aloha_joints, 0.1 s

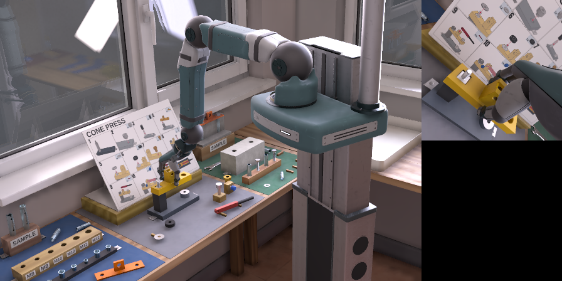R joints 73 76 98 -32 -2, 226 -494 108, -3 0 -100, 33 -94 0, 34, tips 15 21 124, 24 70 126, 7 70 125. Torso joints 882. Base. Camera 992 1265 1070, -43 -81 -39, -87 49 -5
[1.272, 1.333, 1.717, -0.551, -0.043, 0.36, 0.015, 0.021, 0.124, 0.024, 0.070, 0.126, 0.007, 0.070, 0.125, 0.882, 0.000, 0.000, 0.000]

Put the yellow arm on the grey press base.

[1.271, 1.330, 1.719, -0.550, -0.044, 0.38, 0.015, 0.019, 0.124, 0.024, 0.072, 0.126, 0.007, 0.072, 0.125, 0.882, 0.000, 0.000, 0.000]
